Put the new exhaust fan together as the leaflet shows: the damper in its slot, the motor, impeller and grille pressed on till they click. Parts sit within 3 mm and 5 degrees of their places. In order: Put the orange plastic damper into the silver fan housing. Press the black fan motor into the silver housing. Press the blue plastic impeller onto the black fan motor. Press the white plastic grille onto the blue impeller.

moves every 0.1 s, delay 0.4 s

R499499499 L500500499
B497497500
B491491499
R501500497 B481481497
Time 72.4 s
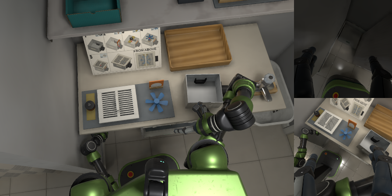C570 R543728313467585541572495569126t500425646i512574647m488574647e606743351 L424875334487586550589488544126t500575645i512426647m488426647e459834225

R504500496 B472472495
B464465495
B459459494
L500499500 B455456493
B454455493
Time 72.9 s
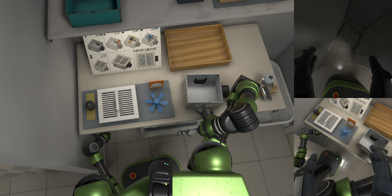C570 R551728308467585541573495568126t500425646i512574647m488574647e616742345 L433875330488586550589487544126t500575645i512426647m488426647e468834220

B455456494
B458458494
B463463494
B470470495
B479478497
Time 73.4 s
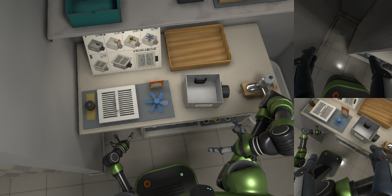C570 R582728290468585542574496567126t500425646i512574647m488574647e646743326 L464875315489586550590488542126t500575645i512426647m488426647e495834204

B488488498
hold
hold
hold
hold
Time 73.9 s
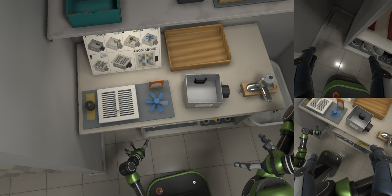C570 R600728278468585542575496566126t500425646i512574647m488574647e663743314 L482874305489586550591488540126t500575645i512426647m488426647e512834194

hold
hold
hold
hold
hold
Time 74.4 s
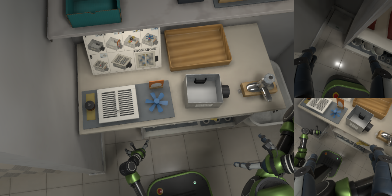C570 R599728279468585542575496565126t500425646i512574647m488574647e664743314 L482875306489586550591488540126t500575645i512426647m488426647e512834194

R500497498 L500497499
R500494498e500494500 L500494499e500494500
R500488498e499489500 L500488499e500489500
R499483499e498484501 L499483499e500482500
R499478499e499479501 L499478499e500478500
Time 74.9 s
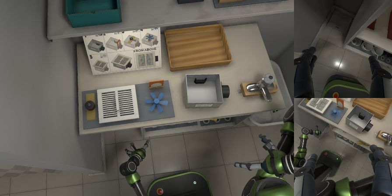C570 R599728279468585542575496565126t500425646i512574647m488574647e664743314 L482875306490586550591488540126t500575645i512426647m488426647e512834194

R499473499e499474501 L499473499e500475500
R499468498e499469501 L500468500e499474501
R499468498e499469500 L500468500e499473501
R499468498e499469500 L500469500e499473501
R499471499e499472500 L500471499e500473500
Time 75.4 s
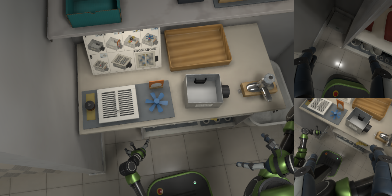C570 R599721279468585542575496565126t500425646i512574647m488574647e664736314 L482868306490586550591488540126t500575645i512426647m488426647e512828194

R500473499e499474500 L500473499e500473500
R500474499e499475500 L499473499e500473500
R500473498e500474500 L499473499e500473500
R499473498e499474500 L499473499e500473500
R499472498e499472501 L500472499e500473500
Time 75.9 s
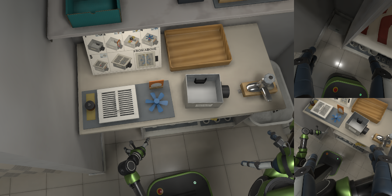C570 R599708279468585542575496565126t500425646i512574647m488574647e664723314 L482855306490586550591488540126t500575645i512426647m488426647e512816194

R499472499e499473501 L500473499e500473500
R499473499e499474501 L500474499e500473500
R499472499e499474501 L499473499e500473500
R499473498e499474500 L499473499e500473500
R499472498e500473500 L499472499e500473501
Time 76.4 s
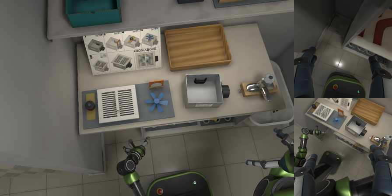C570 R600697279468585542575496565126t500425646i512574647m488574647e664712314 L482844306490586550591488540126t500575645i512426647m488426647e512805194

R499473498e500474500 L500473500e500473500
R500472498e499473500 L500472500e500473500
R500472499e499473501 L500472499e500473500
R500472499e499473501 L499472499e500473500
R499473498e499474501 L499473499e500473500
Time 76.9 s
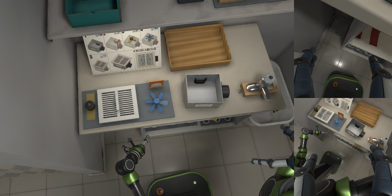C570 R599686279468585542575496565126t500425646i512574647m488574647e664701314 L482833306490586550591488540126t500575645i512426647m488426647e512794194

R499474498e499474501 L499474499e500473500
R499474498e499474501 L500474499e500473500
R499472498e499474501 L500473499e500473500
R499472498e499473501 L500473499e500473500
R499472498e499473501 L500472499e500473500
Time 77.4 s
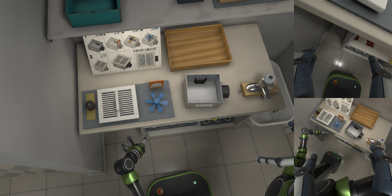C570 R600675279468585542575495565126t500425646i512574647m488574647e664689314 L482821306489586550591488540126t500575645i512426647m488426647e512783194

R499474499e499475501 L499474499e500473500
R499477499e499478501 L499477499e500473500
R500482499e499483500 L499482499e500476500
R500488498 L500487499e500483500
R500493498 L500493499
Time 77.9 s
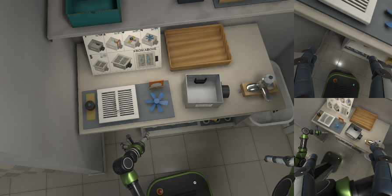C570 R599664279468585542575496565126t500425646i512574647m488574647e664678314 L482810306489586550591488540126t500575645i512426647m488426647e512772194

hold
hold
hold
hold
R497502506496498505500t500505500i500495500m500495500 L499487500t500495500i500505500m500505500
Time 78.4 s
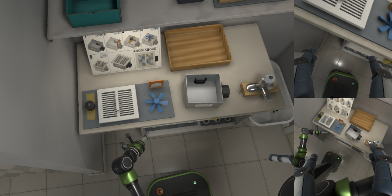C570 R600659279468585542575496565126t500425646i512574647m488574647e664674313 L482806306489586550591488540126t500575645i512426647m488426647e512765194

R494505515492497510500t500512500i500488500m500488500 L499474501501501501500t500488500i500512500m500512500
R490511526488495517500i500489500m500489500 L499463502502502502500t500488500i500512500m500512500
R487516534486495521500t500511499i500490499m500490499 L499459504502502502500t500489500i500511500m500511500
R482524541483497525500t500511499i500490499m500490499 L498457504502502502500t500489500i500511500m500511500
R477530546482499529500t500511500i500489500m500489500 L496456505502502502500t500489500i500511500m500511500
R472537548481501532500t500512500i500488500m500488500 L490459508503503503500t500497500i500502500m500502500
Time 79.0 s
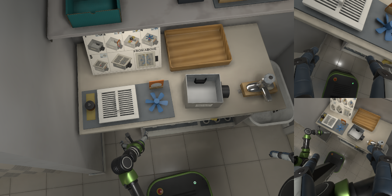C570 R598660283459584535573507568111t500435646i512563647m488563647e660685316 L482799306489585551591488539111t500565646i512437647m488437647e511765195

R468543549481504533500t500513500i500487500m500487500 L482464512504503503500t500499500i500501500m500501500
R464548550480507534500t500512500i500488500m500488500 L474473517504504504500t500498500i500502500m500502500
R461552551480510535500t500512500i500488500m500488500 L469481520505504504500t500491500i500508500m500508500
R458554551479513536500t500512500i500488500m500488500 L465489523505504504500t500500499i500500499m500500499
R457555550479515535500t500504500i500497500m500497500 L463494523505504504500t500493500i500505500m500505500
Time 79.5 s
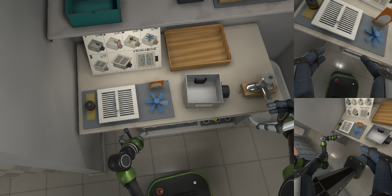C570 R588673302426566514559552562077t500453645i512547647m488547647e640731305 L479782310488583555593490536091t500554646i512447647m488447647e508767201

R457556548478517533500t500505499i500496499m500496499 L462496523505504505500t500502500i500499500m500499500
R457558547478519530500t500503500i500497500m500497500 L463497523505504505500
R457560545478521528500t500505500i500495500m500495500 L463498523504504505500
R457562543478522526500 L463498523504504504500
R457561540476523524500t500505500i500496500m500496500 L463498524504504504500
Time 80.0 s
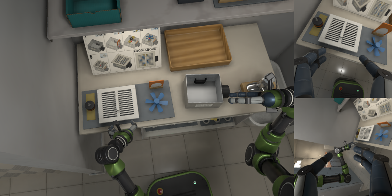C570 R571694323405526514530590532051t500466645i512534646m488534646e617762268 L466777319487578561595493529079t500548646i512452647m488452647e501768214

R458559538474523522500t500501500i500498500m500498500 L464498523505504504500
R459554537472522520500 L468498521504503504500
R461550536470521517500 L473498517504503504500
R462549536468519512500t500499500 L483498511
R463551536467518505500 L491498505
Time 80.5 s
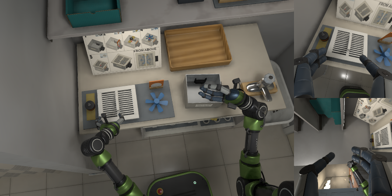C570 R553718342407498538497600497039t500472645i512529646m488529646e609768240 L450777330486574566597497523083t500551646i512451647m488451647e492766226

R467553537469518494500
R472554539472518484500
R477554540474518478500
R479552541474518476500
R480548539471514479500
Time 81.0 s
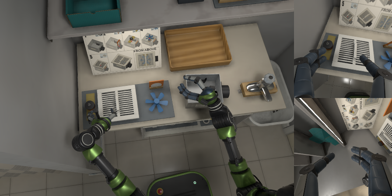C570 R538739358421507561476588459041t500471645i512528646m488528646e609768238 L443776335486571569598500520083t500551646i512451647m488451647e487765231

R479543534467509483500
R477537528462501488500
R474532522459495491500
R474526518459490493500
R477521515460488492500
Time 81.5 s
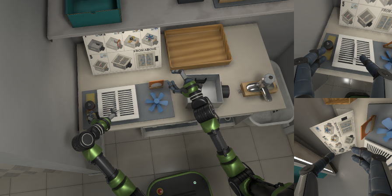C570 R530762375444553564488571431041t500471645i512528646m488528646e600766253 L443776335486571569598500521083t500551646i512451647m488451647e487765231

R483516513465487492500
R488513510470488492500
R493510508476490493500
R496508505481492494500
R498506504486494495500
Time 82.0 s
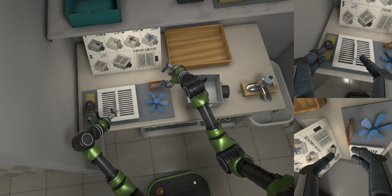C570 R519775382447583518503523403041t500471645i512528646m488528646e588754280 L443776335486571569598500521083t500551646i512451647m488451647e487765230

R500504502490496496500
R500502501
hold
hold
hold
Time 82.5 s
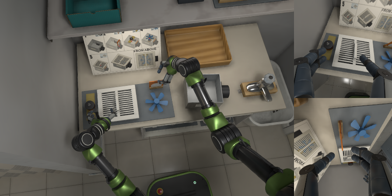C570 R517779384454588488516495401041t500471645i512528646m488528646e582742295 L443776335486571569598500521083t500551646i512451647m488451647e487765230

R501499499500500500500
hold
L502499499
L502498499
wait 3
R497509499t500504500i500496500m500496500
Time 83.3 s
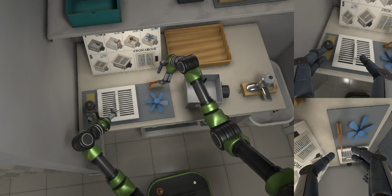C570 R517780384455588486516493402041t500471645i512528646m488528646e582741297 L443776335486571569598500521083t500551646i512451647m488451647e487765230

R493519499
R491528499t500505500i500496500m500496500
R491531499t500504500i500496500m500496500
R494530499t500504500i500496500m500496500
R496526499t500504500i500496500m500496500
R499518499t500504500i500496500m500496500
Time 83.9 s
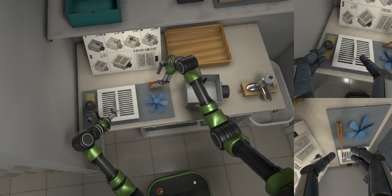C570 R516783384455588486516492402034t500474645i512525646m488525646e581740297 L443776335486571569598500521083t500551646i512451647m488451647e487765230

R500511499t500504500i500496500m500496500
R501505499t500504500i500496500m500496500
Rt500504500i500496500m500496500
Rt500504500i500496500m500496500
Rt500504500i500496500m500496500
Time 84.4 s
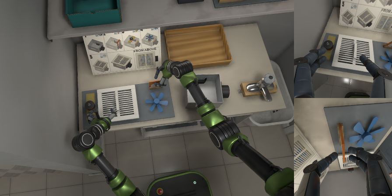C570 R513794384455588486516492402023t500480645i512520646m488520646e580739297 L443776335486571569598500521083t500551646i512451647m488451647e487765230

Rt500504500i500496500m500496500
Rt500504500i500496500m500496500
Rt500504500i500496500m500496500
R501497499t500504500i500496500m500496500
R501486499t500504500i500496500m500496500
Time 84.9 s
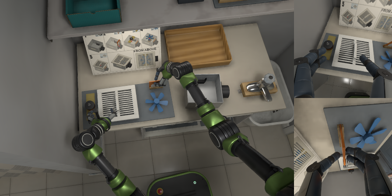C570 R513795384455588486516493402011t500486645i512514646m488514646e580739297 L443776335486571569598500521083t500551646i512451647m488451647e487765230

R502473499t500499500i500495500m500495500
R509462498500504500500t500503499i500498499m500498499
R518458496500508500500t500509496i500494497m500494497
R530456494500515500500t500516492i500491495m500492495
R539456493500520500500i500490495m500490495
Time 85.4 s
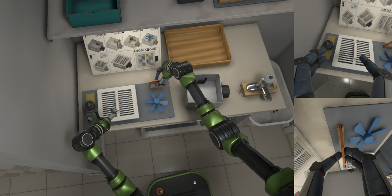C570 R513793384455588486516493402002t500490646i512510647m488510647e580740297 L443776335486571569598500521083t500551646i512451647m488451647e487765230

R545460492500524500500t500514493i500489495
R547467492499525500500m500489496
R548476492499525500500t500513494
R548483493499525500500
R548490493500525500500
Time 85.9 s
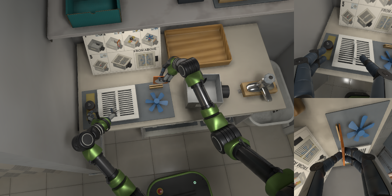C570 R523776383453588494499493400000t500492644i512509646m488509646e585747291 L443776335486571569598500521083t500551646i512451647m488451647e487765230

R547495493500525500500
R547499493500525500500
R547501493500525500500
R547501492499525500500
R547501492499525500500
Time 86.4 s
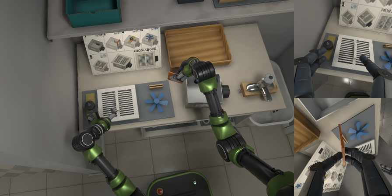C570 R542768380454588511464493407000t500492644i512509646m488509646e591753283 L443776335486571569598500521083t500551646i512451647m488451647e487765230

R546501493500525500500
R546501493500525499500 L501499499
R546501493500525499500
R546501492500525499500
R546501493500525500500
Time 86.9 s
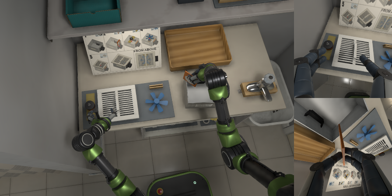C570 R561768377460588526434492426000t500492644i512509646m488509646e597758276 L443776335486571569598500521083t500551646i512451647m488451647e487765230

R546501493500526500500
R546500493500525500500
R545500493499525500500
R544501493499524500500
R541501494500523500500
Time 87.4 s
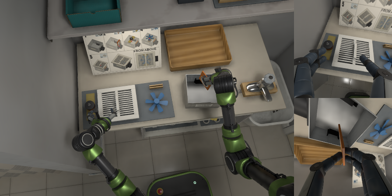C570 R580769375472588539412493454000t500492644i512509646m488509646e600760272 L443776335486571569598500521083t500551646i512451647m488451647e487765230

R533501495500518499500
R524500496500513499500
R514499497500508499500
hold
hold
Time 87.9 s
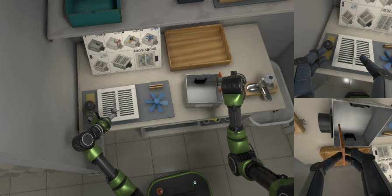C570 R598770372487588546401492487000t500492644i512509646m488509646e603761270 L443776335486571569598500521083t500551646i512451647m488451647e487765230

hold
hold
hold
Rm500488494
R501499499
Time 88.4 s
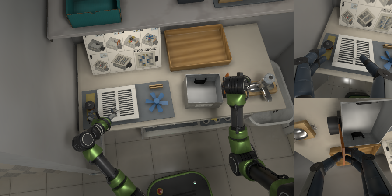C570 R603770372492588547400493496000t500492644i512509646m488509646e604761270 L443776335486571569598500521083t500551646i512451647m488451647e487765230

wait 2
R501504497500499502500
R500510496500499503500
R500515496500499504500
R499516497
R499516498500500503500
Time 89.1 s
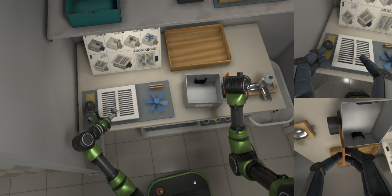C570 R603769372492588547400493496000t500492644i512509646m488508646e604761270 L443776335486571569598500521083t500551646i512451647m488451647e487765230

R499514499
R499513499
R500514499
R500518499
R501522499500500499500
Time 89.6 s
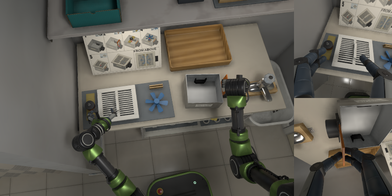C570 R603776371488588547401489495000t500492644i512509646m488508646e605763267 L443776335486571569598500521083t500551646i512451647m488451647e487765230

R501526499500500498500
R500525499
R500518499
hold
hold
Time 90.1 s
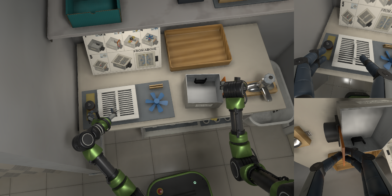C570 R603783371487588547401489495000t500492644i512509646m488508646e605763264 L443776335486571569598500521083t500551646i512451647m488451647e487765230

hold
hold
Rt500509496i500491496m500492496 L491505506498496500500
R501497498t500503499i500497499m500497499 L480510514495491499500
R502487494t500499500i500501500m500501500 L467518524492485498500
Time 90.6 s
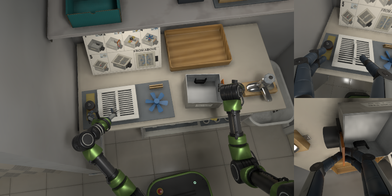C570 R602789371489588547401490495000t500492644i512509646m488508646e605764263 L443776335486571569598500521083t500551646i512451647m488451647e487765230

R503474490t500498500i500502500m500502500 L459523529490482497500
R509459489502499499500t500497500i500503500m500503500 L457531531490481497500
R515449490503498499500t500496500i500504500m500504500 L459536529490483497500
R524445496505496498500t500492500i500507500m500507500 L466536523492486498500
R531445503506495497500t500493500i500507500m500507500 L475531517495490499500
R536447508507494497500t500495500 L486520509497494500500
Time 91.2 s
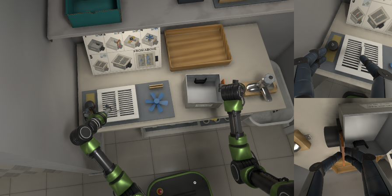C570 R603784369489588547401490495004t500489645i512511646m488510646e605764262 L432783343477577559593500536083t500551646i512451647m488451647e480761240

R538447510508493497500 L494510504
R537449510508493497500
R535451509508494497500t500499500
R529459508507495497500
R522468506506496497500
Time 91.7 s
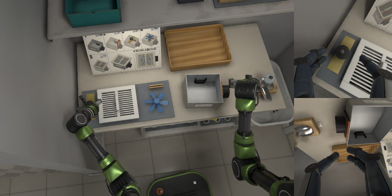C570 R614762370488584553401494488020t500481645i512518646m488518646e608762268 L421795351471583548586502551083t500551646i512451647m488451647e475757248

R514481503
hold
hold
hold
hold
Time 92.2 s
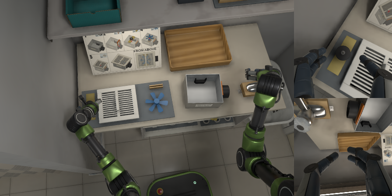C570 R626745373487579559402499479022t500480645i512519646m488519646e612760274 L420796351470583547586502551083t500551646i512451647m488451647e475757248

L499507503t500496500i500505500m500505500
L497515506
L496522508t500496500
L496524507t500496500i500505500m500505500
L497523506t500496500i500505500m500505500
L498521504t500496500i500505500m500505500
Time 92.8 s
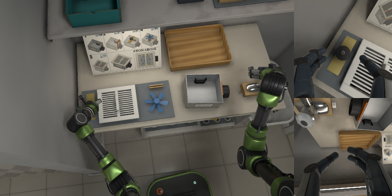C570 R627743373487579560402500479022t500480645i512519646m488519646e613760275 L420797352470583547586502551080t500549646i512453647m488453647e474756249

L499517502t500496500i500505500m500505500
L500514500t500495500i500505500m500505500
L500510499t500495500i500505500m500505500
L501508499t500495500i500505500m500505500
Lt500495500i500505500m500505500
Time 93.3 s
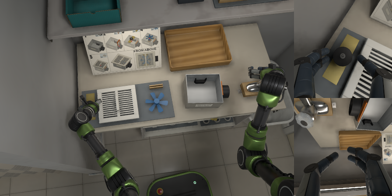C570 R627743374487579560402500479022t500480645i512519646m488519646e613760275 L419807355470583547586502551067t500543646i512460647m488460647e473755251

L500502499t500495500i500505500m500505500
L500501499t500495500i500505500m500505500
Lt500495500i500501500m500501500
Lt500493499i500505499m500505499
Lt500480494i500515496m500515496
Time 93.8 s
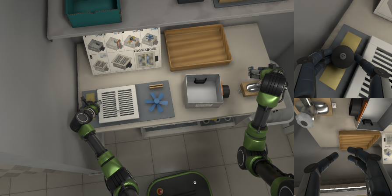C570 R627743374487579560402500479022t500480645i512519646m488519646e613760275 L419811355470583547586502551052t500535646i512466647m488466647e473755251

Lt500469487i500525492m500525492
L501497499t500467486i500527491m500527491
L501487499t500467486i500528491m500529491
L503475499t500468487
L512464501
L527461502501501500500
L546461504
